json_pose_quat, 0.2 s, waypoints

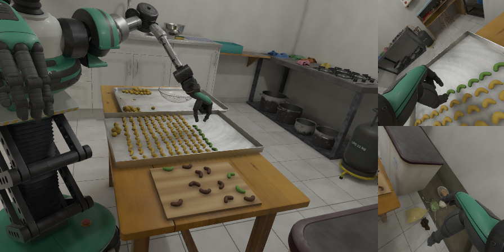R 487 -168 338, 0 0 -100, 100 0 0, 96, tips 15 -12 123, 21 106 124, 4 106 125, -13 107 122, -28 104 102. L 341 546 69, -1 1 -100, -46 -89 -1, 12, tips 15 -28 125, 15 -65 126, 6 -45 72, -10 -40 66, -21 -39 59. Base. Camera 904 -307 490, -54 74 -41, 76 63 13
{"right": {"position": [0.487, -0.168, 0.338], "rotation": [0.001, 0.707, 0.707, 0.001], "gripper": 0.096, "thumb": [0.015, -0.012, 0.123], "index": [0.021, 0.106, 0.124], "middle": [0.004, 0.106, 0.125], "ring": [-0.013, 0.107, 0.122], "little": [-0.028, 0.104, 0.102]}, "left": {"position": [0.341, 0.546, 0.069], "rotation": [0.005, -0.971, 0.239, 0.006], "gripper": 0.012, "thumb": [0.015, -0.028, 0.125], "index": [0.015, -0.065, 0.126], "middle": [0.006, -0.045, 0.072], "ring": [-0.010, -0.040, 0.066], "little": [-0.021, -0.039, 0.059]}, "base": [0.000, 0.000, 0.000]}

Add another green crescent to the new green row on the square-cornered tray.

{"right": {"position": [0.488, -0.167, 0.337], "rotation": [0.000, 0.707, 0.707, 0.001]}, "left": {"position": [0.388, 0.512, 0.069], "rotation": [0.004, -0.976, 0.216, 0.002], "index": [0.015, -0.064, 0.126], "middle": [0.006, -0.044, 0.073]}}
